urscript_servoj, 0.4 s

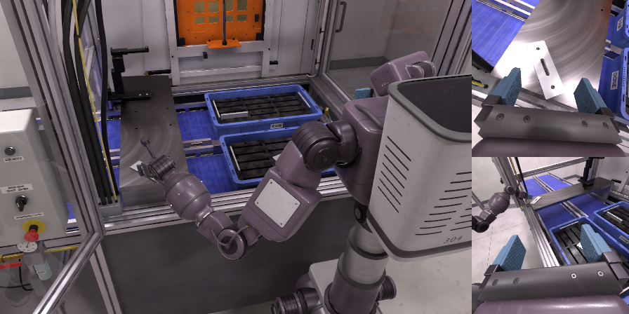R joints 12 -5 8 140 67 -95 147, 414 -94 1253, 35 92 -17, 94 -35 5, 94. L joints -3 29 38 96 45 -56 160, 470 670 1038, 81 20 -55, 25 -97 1, 90. Torso joints 371. Camera -674 629 1922, 77 -19 -60, -22 -97 1
servoj([0.2092, -0.0945, 0.1412, 2.4418, 1.1645, -1.6652, 2.5679]) # right
rq_move(0) # right
servoj([-0.0543, 0.5096, 0.6679, 1.6703, 0.7818, -0.9826, 2.7924]) # left
rq_move(11) # left
set_torso([0.371])

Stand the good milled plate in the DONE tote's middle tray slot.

servoj([0.2094, -0.0944, 0.1415, 2.4428, 1.1654, -1.6656, 2.5686]) # right
servoj([0.0788, 0.4443, 0.7345, 1.5841, 0.6139, -1.0491, 2.7788]) # left
